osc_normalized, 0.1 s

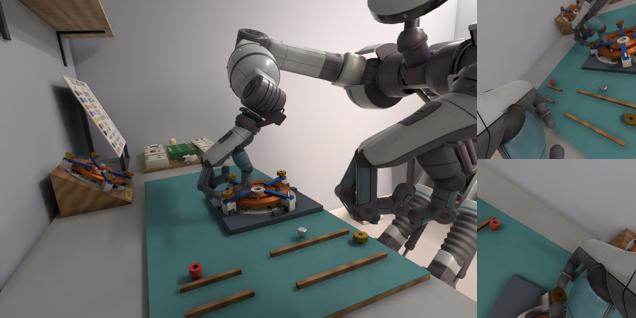R 770 39 68, -2 -2 -100, 100 -10 -1, 13, tips 23 34 133, 26 81 136, 9 55 81. L 641 390 125, 0 0 -100, -86 51 0, 17, tips 24 -32 133, 26 -84 135, 9 -54 93. Base. Camera 923 626 313, -30 -92 -25, -94 33 -9

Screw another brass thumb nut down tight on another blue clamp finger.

[0.003, 0.002, 0.001, -0.003, 0.001, 0.251, 0.78, 0.000, 0.000, 0.000, 0.000, 0.000, 0.000, 0.000, 0.000, 0.013, 0.000, 0.000, 0.000, 0.000, 0.000, 0.000, 0.71, 0.000, 0.000, 0.000, 0.000, 0.000, 0.000, 0.000, 0.000, 0.000, 0.000, 0.000, 0.000]
